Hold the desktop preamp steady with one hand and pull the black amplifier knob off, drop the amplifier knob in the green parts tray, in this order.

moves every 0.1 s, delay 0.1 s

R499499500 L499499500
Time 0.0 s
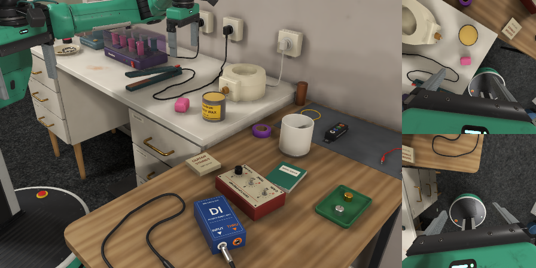C531 R412573424500600500452500412110e357558360 L487586521499600500450499413110e453570598

R499497500 L499497500
R498492500e500493500 L499491500e501493498
R498484500e500486500 L498483499e501485498
R498477499e501481500 L498476499e501480497
R498474499e501478501 L498474500e501478497
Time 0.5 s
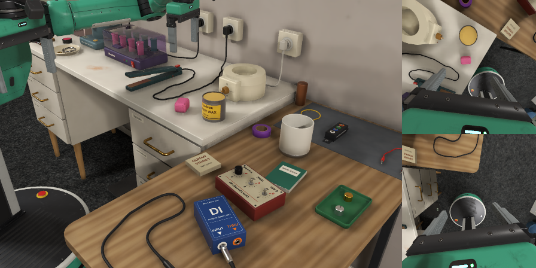C531 R412569424500600500452500412110e357555360 L487581520499600500450499413110e453567598

R499477500e501480500 L499477500e501480498
R499479500e501480500 L499478500e501480498
R499477500e501479500 L499477500e501478498
R498475500e500477500 L499475500e501476498
R498477500e500479500 L498477500e501478498
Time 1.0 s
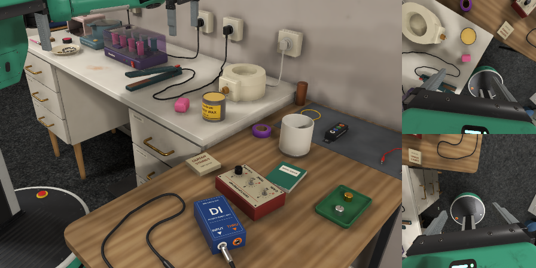C531 R412557424500600500452500412110e357544361 L487569521499600500451499413110e453556598

R499479500e500481500 L498478500e501480498
R499481499e501483500 L498480500e501482498
R499480500e501481500 L499478500e501480498
R498481500e500481499 L499480499e501479499
R498486500e499484499 L498485499e500482500
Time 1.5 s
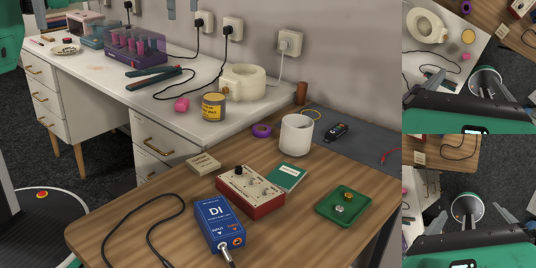C531 R412546424500600500452500412110e358533361 L487558521499600500450499413110e453545598

R498493499 L498493500
hold
hold
hold
hold
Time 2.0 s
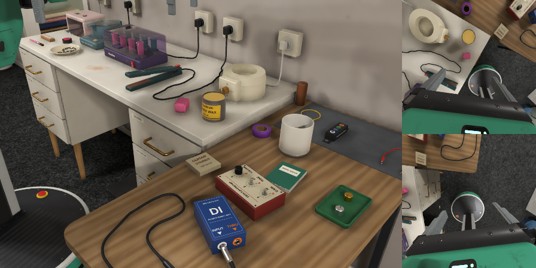C531 R412544424500600500452500412110e357529360 L487556521499600500451499413110e453540598

hold
B505500499
B513500496
B522500494
B531500492
B539500489
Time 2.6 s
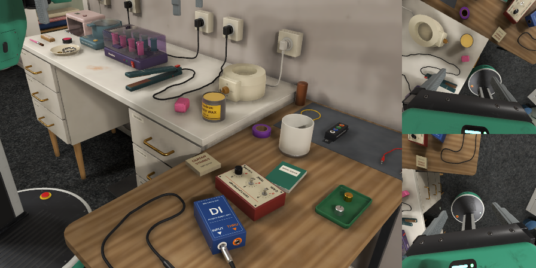C531 R416543420500600500451500413110e360529358 L493556516499600500449499414110e458540595

B546500487
B551500486
B556500485
B559500484
B560500484
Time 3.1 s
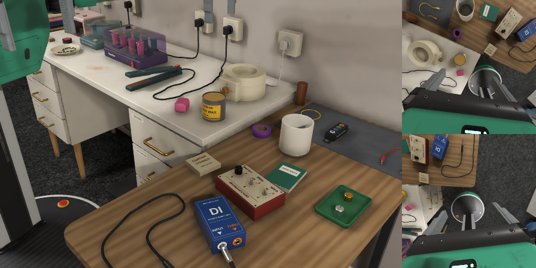C531 R434543402500600500447500415110e374529344 L515556494499600500445499416110e483540576

B558499484
B556499484
B551500486
B546500487
B540500489
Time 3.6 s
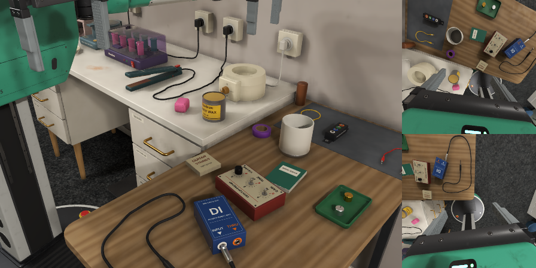C531 R453544381500600500442500419110e390528326 L539556469499600500441500419110e512540552

B532500491
B523501494
B513500496
R497498502
hold
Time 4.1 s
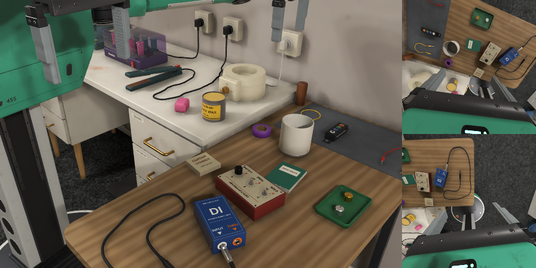C531 R461544372500600500440500420110e398528317 L550556457499600500439499421110e526540540

hold
hold
hold
R505507503500497498460e500498500 L497505498500503500460e498498501
R511514509500494496460e499493501 L493511497499505499460e499495505
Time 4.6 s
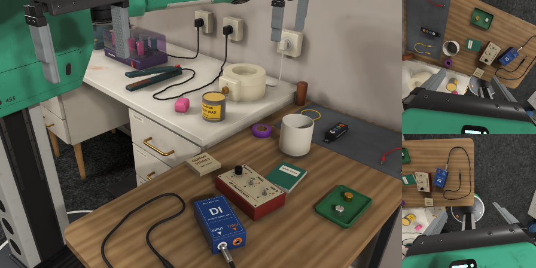C531 R461544372500600500440500420110e398528317 L549556457499600500439499421110e527540539

R518522515500490493460e499488502 L491518495498508499460e497494508
R524528518500488491460e501487503 L490524493498511499462e497498507
R528534519500486490460e508500504 L489528491497513499500e498505505
R530537521500485490460e516515505 L488531490497513499500
R531539522500484489475 L487532490497514499500
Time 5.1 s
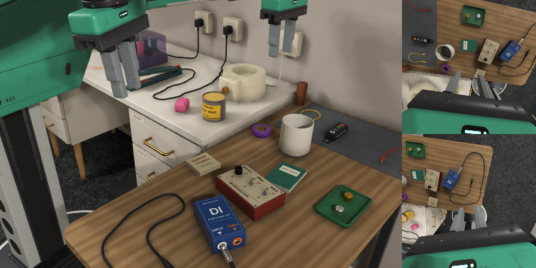C531 R475560382514599501461507408003e401526319 L544570453501600496424498435042e525541543

R532539523500484489500 L487531490497514499500
R531539523500484489500 L487531490497514499500
R530539523500484489500 L487531490498513499500
R531539523500484488500 L486532490498514498500
R531539522500485488500 L486531490497514498500
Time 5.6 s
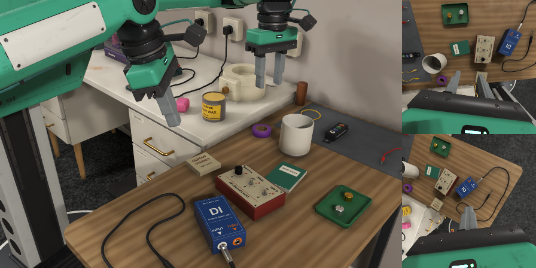C531 R490579392530595507487511402000e409537322 L539585448501600492411497454042e525546544

R530538523500485489500 L487531490497514499500
R530539523500484489500 L487531491497514499500
R530540523500484489500 L487531490497514499500
R529540522499484488500 L487531490497513499500
R529539522500484488500 L486531490497514499500
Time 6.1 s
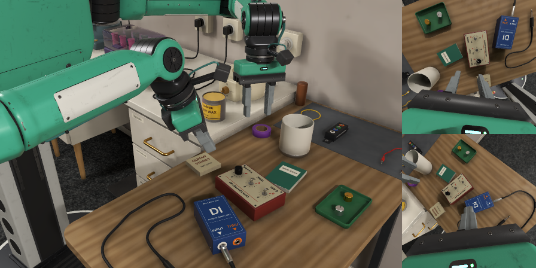C531 R506599404544588517517511402000e417553327 L533602443500599486403497478042e524552544

R529540523500484489500 L486531490497514498500
R528540522500484489500 L487531490497514498500
R527540521500485489500 L487531490498513499500
R523537519500486490500 L487528491498512499500
R519532516500488491500 L489523492498511499500
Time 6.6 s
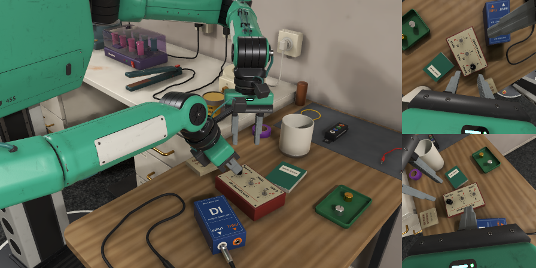C531 R521620416553579531545505411000e423568335 L526619438498598482400499502042e524560542

R514525511500491493500 L491517494498508499500
R509518508500493495500 L493512496499506499500
R504508504 L496506498
R500503501
R499499500500500499500
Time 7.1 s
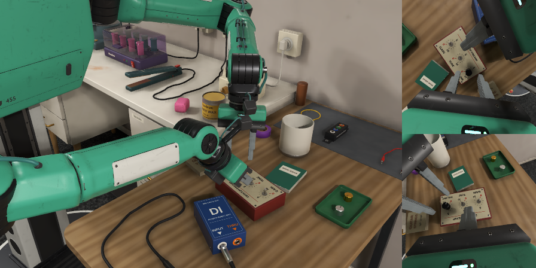C531 R527630420555575537556500417000e425575341 L523627436497598480401500514042e524564540

hold
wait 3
R498498500 L498498500
hold
R498498500
hold
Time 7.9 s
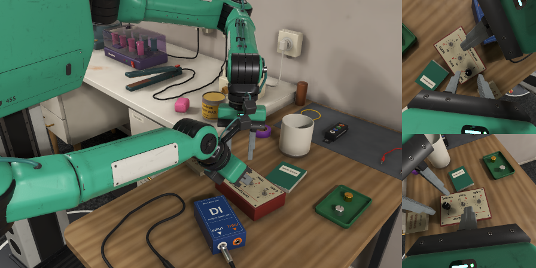C531 R527630420555574537556500417000e425575341 L523626436497598480401500513042e524564540

hold
R499500500
R498507499
R496515499
R496517498
R497514499
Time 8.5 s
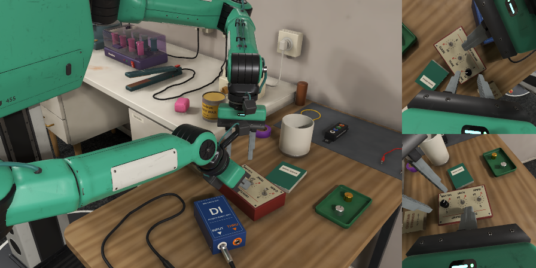C531 R526634420555574537556500417000e424577341 L523626436497598480401500513042e524564540

R498510499
R498508500
R499509500 L499499499
hold
hold
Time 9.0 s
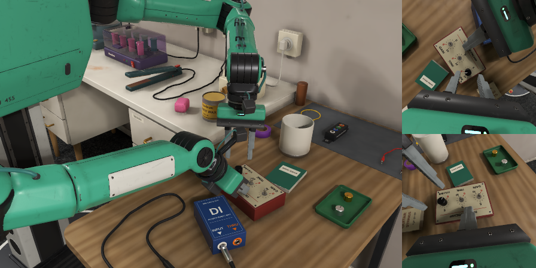C531 R526636420556573538556500417000e424579341 L523626436498598480401500513042e524564540

hold
hold
L498509499
L498519499
R499510500 L498523499
R499509500 L499520499
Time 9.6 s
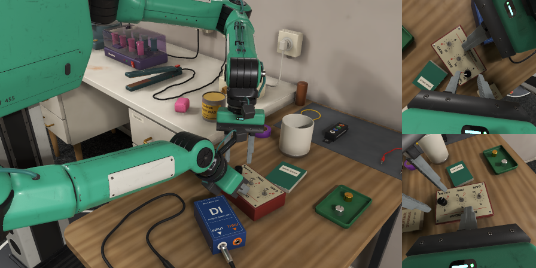C531 R526636420557573538556500417000e423579341 L522630435497598480401500513042e524565539

L498515499
L499509500
hold
hold
L500499500499500500460
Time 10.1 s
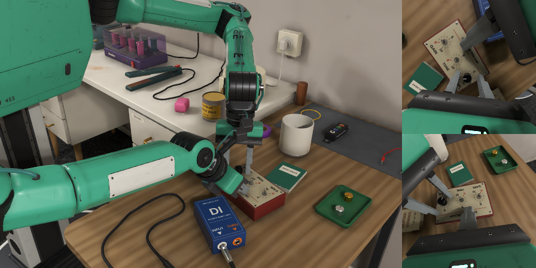C531 R526636420557573538556500417000e423579341 L522637435497598480401500513042e524568538

L500499499499500500460
L500500500500500500460
hold
hold
L499499499500500500471
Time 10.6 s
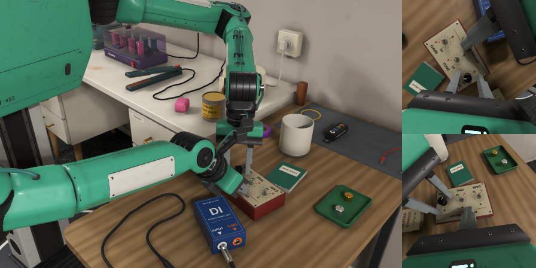C531 R526636420556573538556500417000e423579341 L523637435498598479401501513021e523568539

hold
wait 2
L496497500
L496495500e502494497
L496492500e502493499
L496488499e501496499
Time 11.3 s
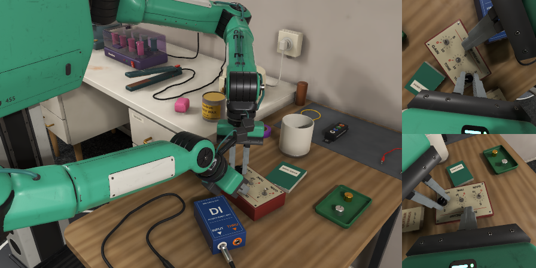C531 R526636420556573538556500417000e423579341 L523637435498598479401501513019e524568539

R499508500 L497484500
L497482500
L498483500
R499509500 L499486499
L500491499
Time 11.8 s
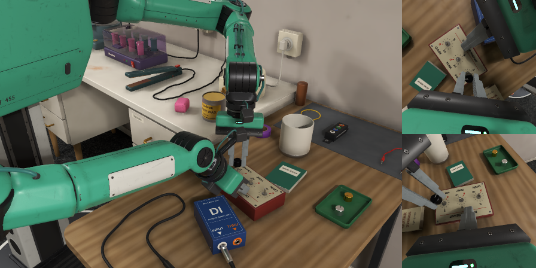C531 R526636420556573538556500417000e423579341 L522631435498598479401500513019e524565539

hold
L500499500
hold
R498507499 L501499499
R493493496e502483493 L509495497500502500500
R486478491e498471484 L518491494500504500500
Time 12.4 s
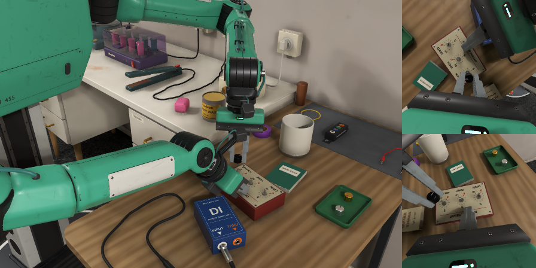C531 R526636420556573538556500417000e423579341 L522628435497598479401500513019e524564539

R479461486e489468476 L529489490500507500500
R473458483 L537490486500509500500
R475467484 L544492485500509500500
R481478488500500500540 L547495485500509499500
R489489494500500500540 L549498485500510499500e507498472
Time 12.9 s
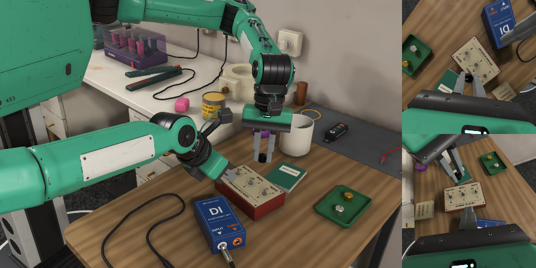C531 R516621413556574537556500417000e417566330 L539624430494598480403499526019e527563533

R495496498500500500540 L549500484500510499500
R498499500500500500540 L548504484500510499500
R499499500500500500540 L547507485500510499500
R499499500501500500540 L547512485500510499500
R499499500501500500526 L544516486500510499500
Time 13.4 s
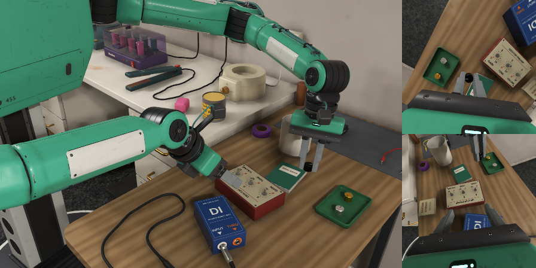C531 R513619411556574537556500417084e415564328 L564626421490598481410499543019e530564516

R499500500500500500500 L536521488500509499500
L529524490500507498500
L519522494500506498500
R498499500 L510517497500504499500
L503509500
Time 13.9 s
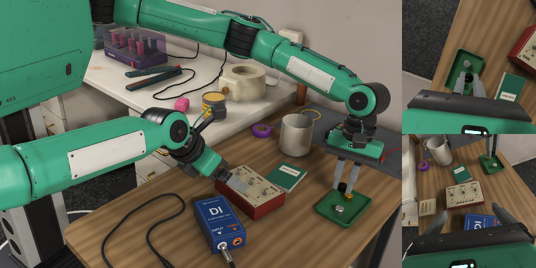C531 R513619411556574537556500417110e415564328 L582637415488598483417500556019e529568496

L499503500
hold
hold
hold
L499505499
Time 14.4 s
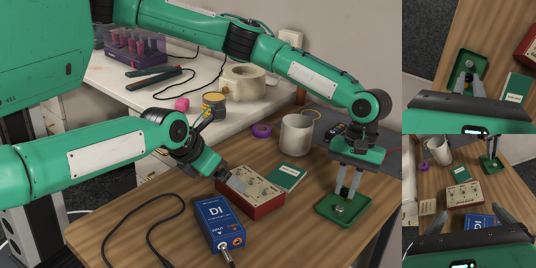C531 R513619411556574537556500417110e415564328 L583639415488598483418500557019e528569494

L500512499
L499515499
L499513500e497505490
L499509500e498502491
L499505501500500499514
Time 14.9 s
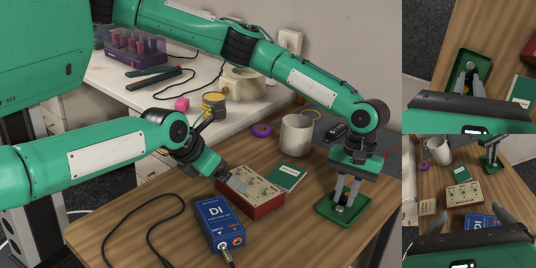C531 R513619411556574537556500417110e415564328 L584646415488598483418500557019e527572491

L498501500500501499510
hold
L498498500500500500500
L499496500
L499486501
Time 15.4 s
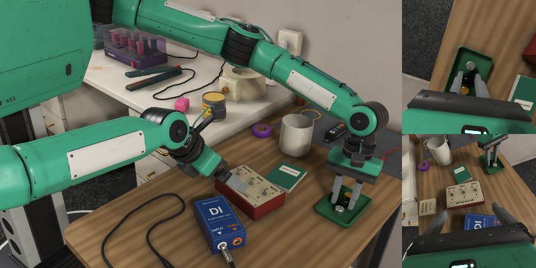C531 R513619411556574537556500417110e415565328 L584647415488598483418500558029e527572491

L498474503
L494462505
L490456507500500500540
L485458508500500500540
L482465508500500501540e504486520
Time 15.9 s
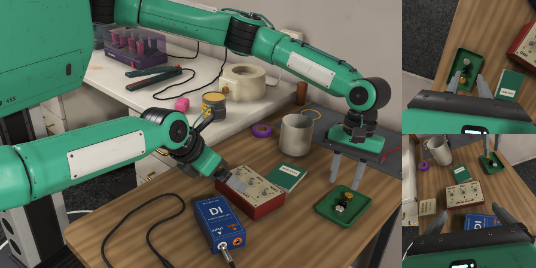C531 R513619411556574537556500417110e415565328 L582631417489598483418501557050e529566499

L482476507500500501540e503488516
L486484505500500500531e501493512
L491492503
L496496501
hold
